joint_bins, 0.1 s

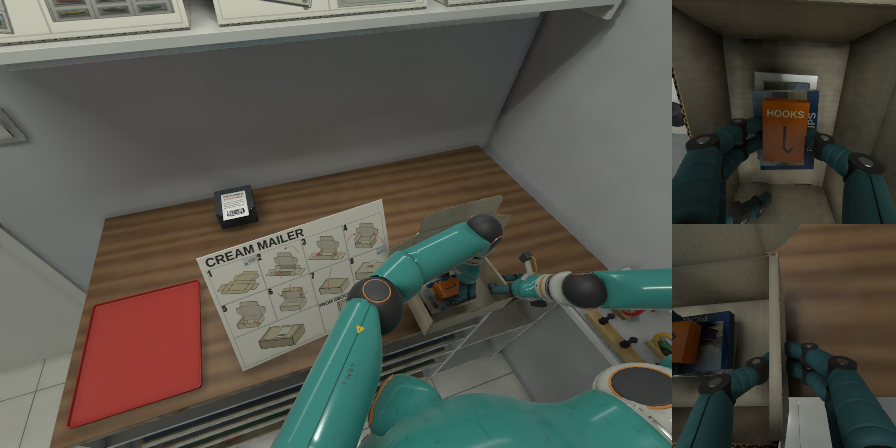R joints 57 113 -84 139 -152 31 -7, 359 -390 877, 56 6 -82, 2 -100 -6, 3, tips 0 -13 143, 12 7 145, -12 7 145. L joints 104 -15 -72 42 -96 86 77, 382 -257 891, 0 -1 -100, 100 0 0, 39, tips 0 29 145, 12 -28 146, -12 -28 146. Torso joints 469. Base. Camera 97 156 1605, 62 -20 -76, -30 -95 1

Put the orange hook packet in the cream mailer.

128 128 128 128 128 128 128 0 128 128 128 128 128 128 128 128 128 128 128 128 128 128 128 128 54 128 133 129 128 124 129 128 124 129 128 128 128 128
